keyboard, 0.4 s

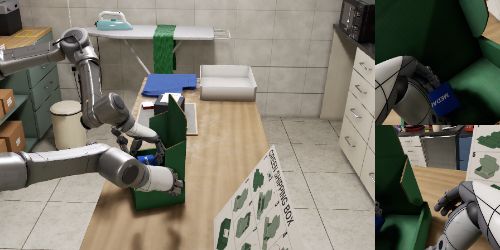R -85 665 973, -18 74 64, 98 11 15, 69, tips 12 8 134, 25 93 135, 6 93 135, -11 94 132. L -127 716 1174, -1 100 0, -96 -1 -27, 50, tips 13 -17 134, 25 -83 135, 7 -83 135, -11 -83 131. Base. Camera 792, 0 44 90, 100 -1 0

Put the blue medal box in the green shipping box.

L> d5 f49 w2 q1 x15 thumb -1 1 0
